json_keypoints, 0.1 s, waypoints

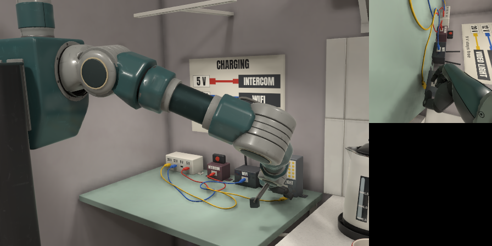R 545 -473 23, 59 -47 -66, 67 74 7, 14, tips 17 26 106, 17 67 108, 6 43 74, -10 40 66, -21 39 60. Base. Camera -595 -589 455, 92 36 -17, 35 -93 -5
{"arm": {"points": [474.5, -416.3, 102.2, 533.4, -485.4, 22.0, 556.4, -460.3, 24.5], "thumb": [17.4, 26.3, 106.4], "index": [17.2, 67.4, 107.8], "middle": [6.4, 43.4, 74.3], "ring": [-9.8, 40.3, 65.8], "little": [-21.3, 39.1, 59.5]}, "base": [0.0, 0.0, 0.000]}

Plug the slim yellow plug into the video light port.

{"arm": {"points": [474.6, -416.4, 102.2, 534.4, -485.5, 22.6, 557.2, -459.8, 24.8], "thumb": [17.3, 26.1, 106.4], "index": [17.1, 67.1, 107.8], "middle": [6.4, 43.4, 74.5], "little": [-21.0, 39.1, 59.7]}, "base": [0.3, -0.2, 0.001]}
